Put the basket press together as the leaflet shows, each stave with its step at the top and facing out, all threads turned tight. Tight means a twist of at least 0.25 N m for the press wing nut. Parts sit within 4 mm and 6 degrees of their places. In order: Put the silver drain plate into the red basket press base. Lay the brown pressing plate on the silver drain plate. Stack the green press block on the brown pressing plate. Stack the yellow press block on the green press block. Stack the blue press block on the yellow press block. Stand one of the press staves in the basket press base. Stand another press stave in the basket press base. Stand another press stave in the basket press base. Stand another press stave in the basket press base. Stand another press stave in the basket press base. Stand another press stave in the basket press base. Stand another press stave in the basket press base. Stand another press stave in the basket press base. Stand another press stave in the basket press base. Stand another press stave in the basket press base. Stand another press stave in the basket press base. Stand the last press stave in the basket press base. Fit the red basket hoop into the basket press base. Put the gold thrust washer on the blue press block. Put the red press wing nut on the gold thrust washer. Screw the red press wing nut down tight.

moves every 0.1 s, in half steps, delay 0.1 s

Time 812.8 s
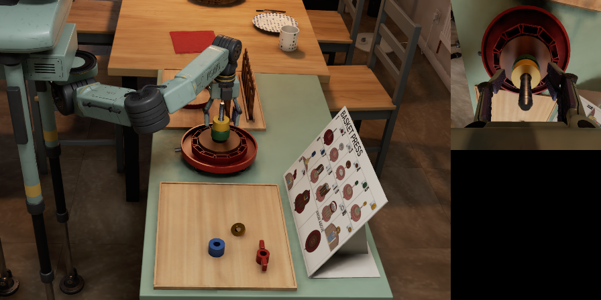C536 R517759644500600500597500523077e468705568

hold
R500486500
R500470500
R500444500
R500424500
R501422496
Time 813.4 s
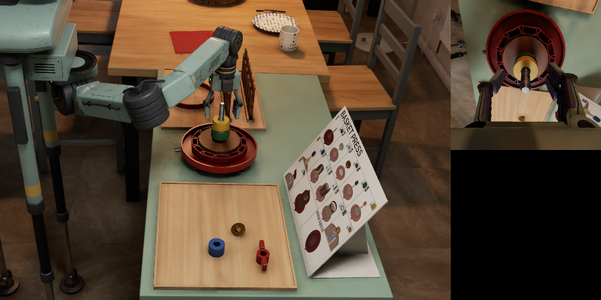C536 R517747644500600500597500522077e467700569

R499434490500500500492
R500466470
R501496448
R500522421
R501538399
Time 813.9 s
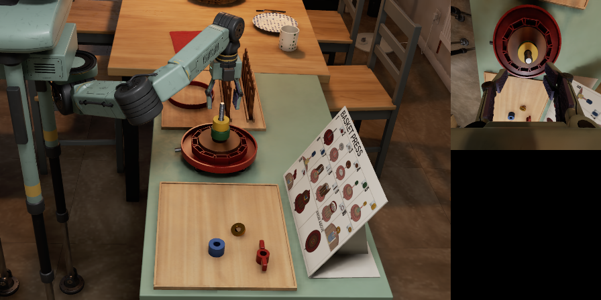C536 R517740633500600501597500523069e461699564

R501544387
R499544385
R501542385
R501544385
R499546383e438518467
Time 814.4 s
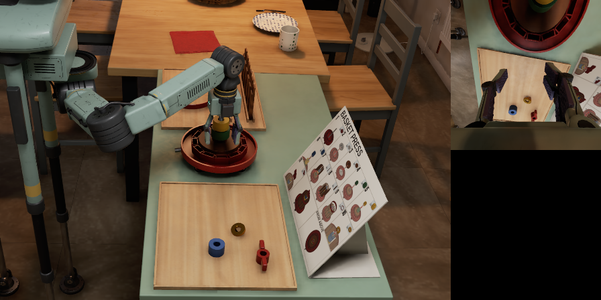C536 R517752601500600501597500523069e445711550

R499544383498500500500e436494477
R500544381e444504480
R501544383
R501544387
R501544383
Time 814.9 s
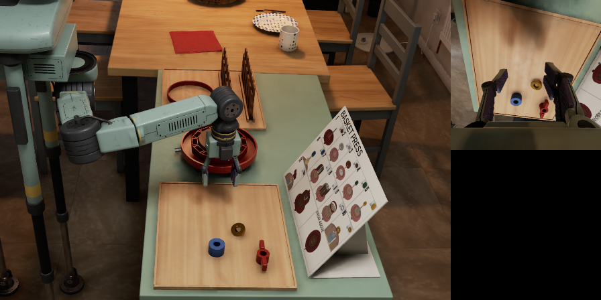C536 R517765569500600501597500523069e431715544

R501544383
R501544387
R501538399
R501532413
R502522440
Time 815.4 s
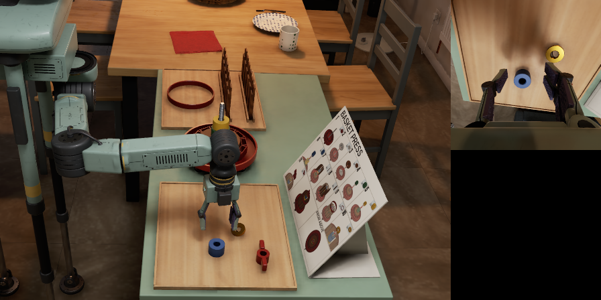C536 R517775540500600501597500523069e427722542

R501514466
R502506484
hold
hold
R500500502
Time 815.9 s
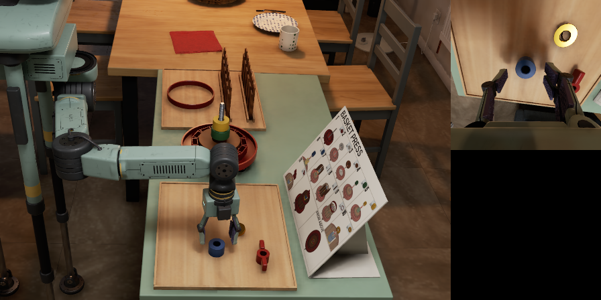C536 R517777536500600500597500523069e427724542

hold
R500508500
R500516502
R500524502
R498530500
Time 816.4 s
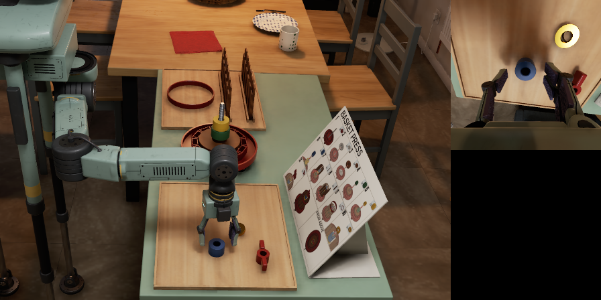C536 R517781536500600500597500523069e427725542

R500526500
R500520502500500500460
R500512502500500500460
R500506500500500500460
R500502498500500500463
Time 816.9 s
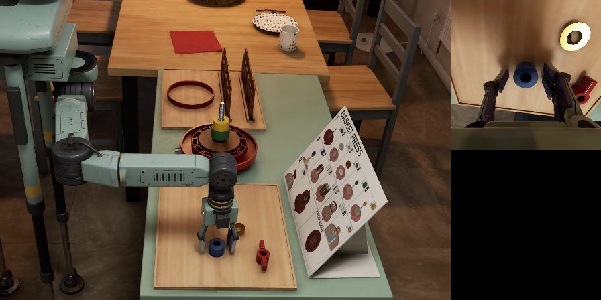C536 R517785536500600500597500522057e427727542

hold
hold
hold
hold
hold
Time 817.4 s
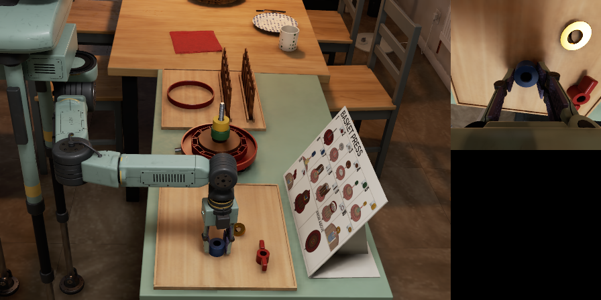C536 R517785536500600500597500522040e427727542

R500488502
R499474504
R501454510
R501440524
R499436554
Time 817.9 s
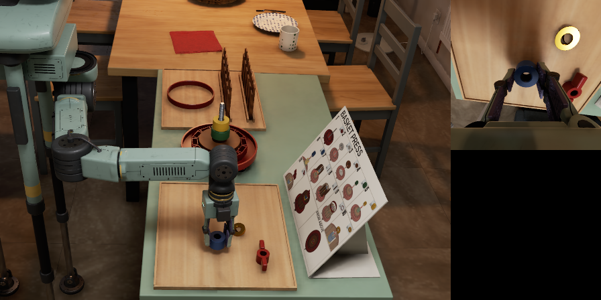C536 R517776539500600500597500523040e427723542

R499438581
R499440595
R501436601
R499436599
R500436603
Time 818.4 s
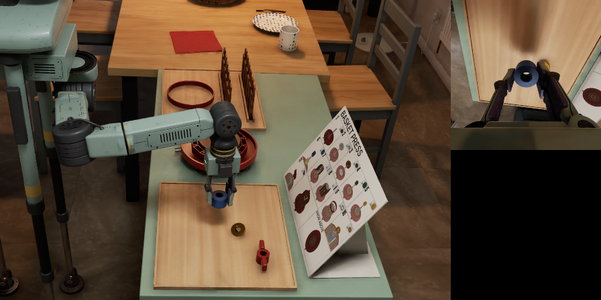C536 R517759563500600499597500522040e429713545

R500436603
R500436603
R499438601
R501440601
R500446607
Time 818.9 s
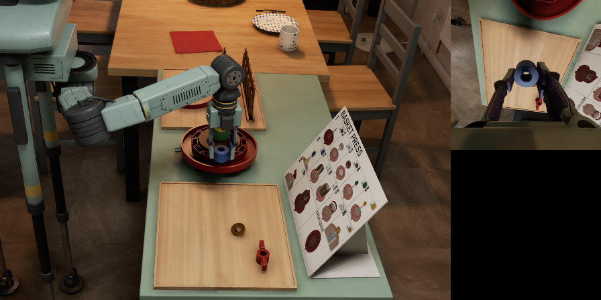C536 R517742592500600500597500522040e439701551

R500456609
R499464613
R501472615
R501482617e559480544
R499492617e569500543
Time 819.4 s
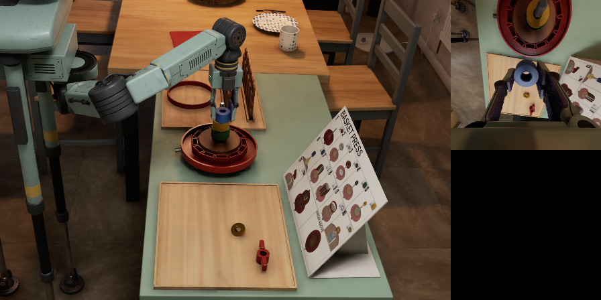C536 R517733622500600500597500522039e453692562

R498498605e561502542
R501500587
R500498559
R499500536
R500500516
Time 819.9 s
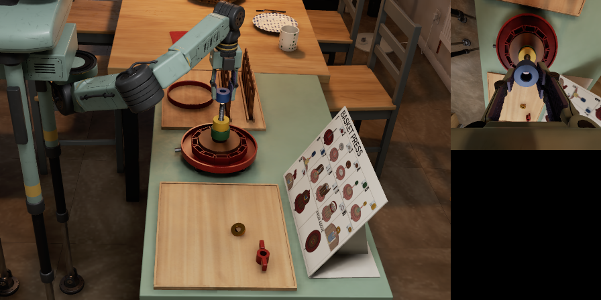C536 R516732643500600500597500522039e464691572

hold
hold
hold
R501510496
R503520496
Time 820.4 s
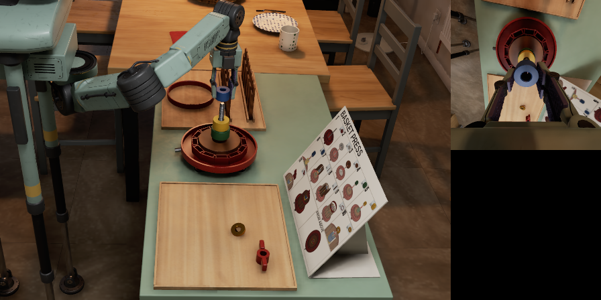C536 R516733643500600500597500522039e464692572

R503526496
R500526498
R500528498
R500534500
R500546502
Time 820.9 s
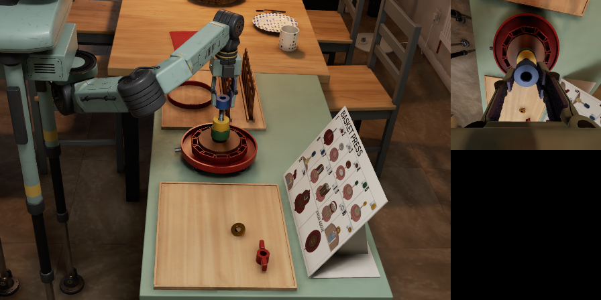C536 R517741643500600500597500522039e465695570

R500552500
R500542500
R500526500
R500514500
R500506500500500500529
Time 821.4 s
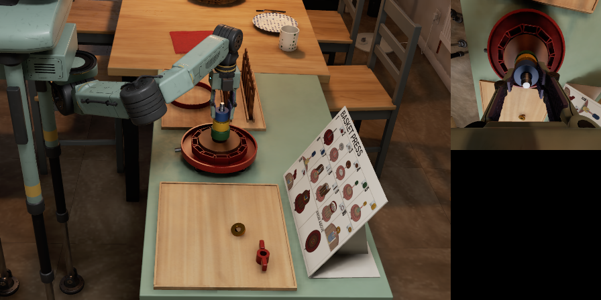C536 R517751643500600500597500523039e466699569

hold
R500498500
hold
hold
hold
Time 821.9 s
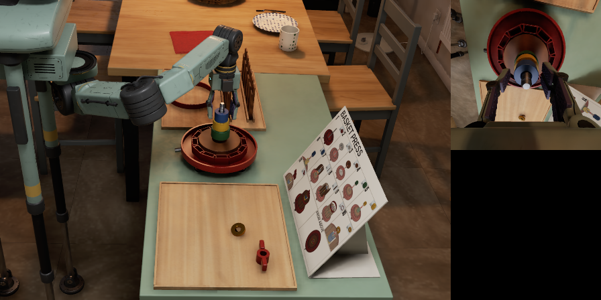C536 R517751643500600500597500523063e466699569

hold
hold
hold
R500488500
R500474500
R500454500
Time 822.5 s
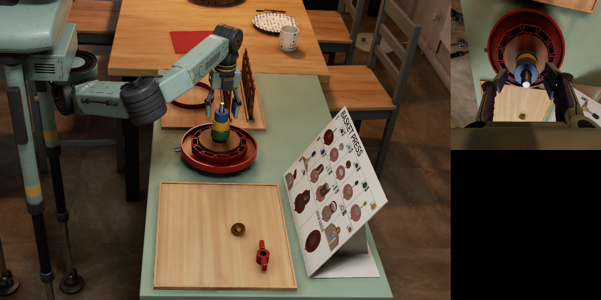C536 R517748643500600500597500522069e466698569

R500442500
R500446500
R498466500
R500484500
hold
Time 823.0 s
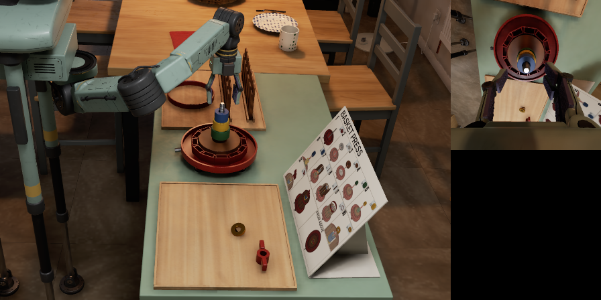C536 R517737643500600500597500523069e465693571

hold
hold
B500502500
B500507500
B501514500
B502521499
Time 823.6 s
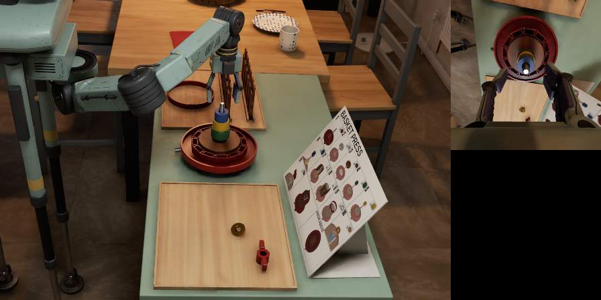C536 R517737646500600500597500523069e465694574

B502528499
B502533499
B503536499
B503539499
B503539498
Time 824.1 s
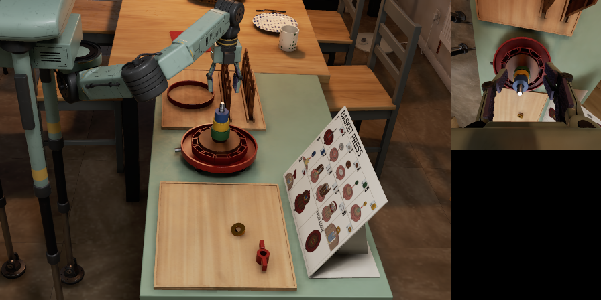C536 R517737663500600500598500522069e465694592

B503537498
B503535499
B502531499
B502525499
B501520500
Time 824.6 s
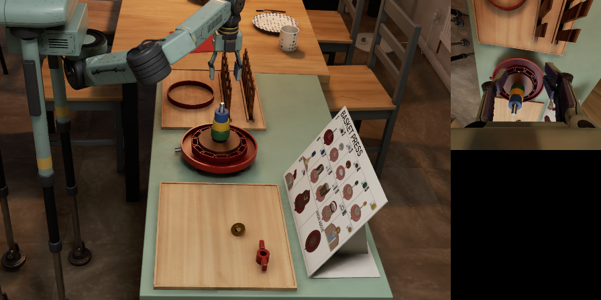C536 R518737681500600500598500522069e465693609

B501513500
hold
hold
hold
hold
